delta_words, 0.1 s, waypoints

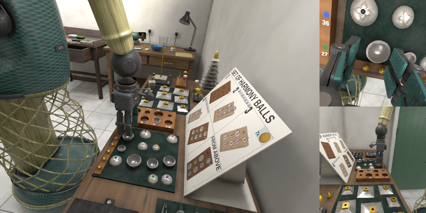R -85 365 454, 0 100 1, -23 1 -97, 48. Camera 429, 4 52 85, 100 -8 0

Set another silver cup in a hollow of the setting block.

R right 2 down 3 near 10 ccw 4
